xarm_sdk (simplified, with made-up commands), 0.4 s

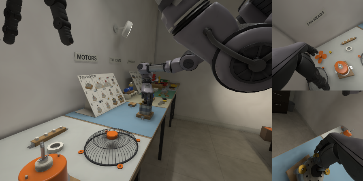R 445 -499 104, -1 0 -100, -21 98 0, 11, tips 15 35 124, 22 61 125, 5 60 125, -12 43 56, -28 40 51. L 603 157 394, 0 0 -100, -100 0 0, 96, tips 15 12 123, 26 -105 124, 5 -106 125, -16 -106 122, -40 -102 103. Base. Camera 406 342 360, 15 -97 -20, -99 -16 5
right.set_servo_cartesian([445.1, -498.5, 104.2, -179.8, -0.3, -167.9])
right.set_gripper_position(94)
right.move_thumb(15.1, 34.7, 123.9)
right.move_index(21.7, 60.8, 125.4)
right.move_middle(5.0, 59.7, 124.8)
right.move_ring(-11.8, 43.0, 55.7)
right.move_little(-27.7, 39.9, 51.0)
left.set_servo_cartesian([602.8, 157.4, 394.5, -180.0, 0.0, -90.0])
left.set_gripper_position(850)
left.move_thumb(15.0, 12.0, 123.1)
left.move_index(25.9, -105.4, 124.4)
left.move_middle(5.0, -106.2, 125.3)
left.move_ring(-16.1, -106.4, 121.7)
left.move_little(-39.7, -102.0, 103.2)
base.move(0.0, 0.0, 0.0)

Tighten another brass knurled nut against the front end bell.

right.set_servo_cartesian([444.3, -497.9, 104.9, -180.1, -0.2, -183.5])
right.set_gripper_position(0)
right.move_thumb(19.2, 62.9, 111.7)
right.move_index(20.6, 45.5, 119.3)
right.move_middle(5.0, 46.4, 118.9)
right.move_ring(-11.6, 43.1, 55.7)
right.move_little(-27.3, 39.5, 51.2)
left.set_servo_cartesian([602.4, 157.2, 394.2, -180.0, 0.0, -90.0])
base.move(0.0, -0.1, 0.0)
